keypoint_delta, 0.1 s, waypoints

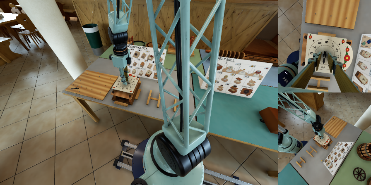R -113 529 567, 1 100 0, 29 0 96, 30. Base. Head -30 50. Camera 671, 0 77 64, 100 0 0

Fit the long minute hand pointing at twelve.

R497473500498499500498500500 B500500500 E499500
